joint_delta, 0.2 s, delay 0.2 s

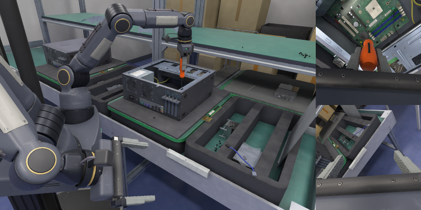R joints 5 -11 -52 127 60 51 88, 351 -385 307, 83 32 -47, 5 -87 -50, 110. L joints -29 49 -63 56 23 85 -19, 586 271 330, 3 3 -100, 0 100 3, 32. Torso joints 485. Camera 334 -728 672, 11 87 -49, 99 -12 2

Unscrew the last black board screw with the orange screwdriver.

R499504496501505502494500 L527465604505411481033468 T501
